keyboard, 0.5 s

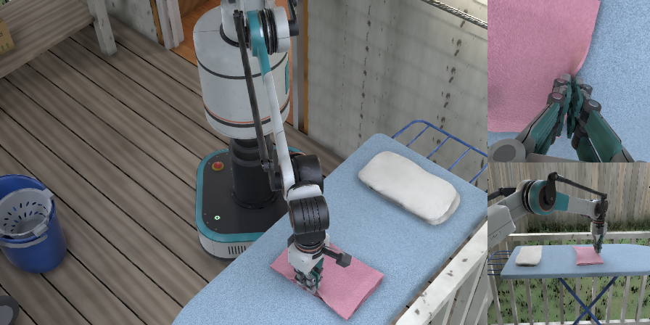R 51 1381 843, 0 100 0, -66 0 -75, 4. Camera 2304, -5 75 66, 100 7 0

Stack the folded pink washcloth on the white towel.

> d1 f1 z31
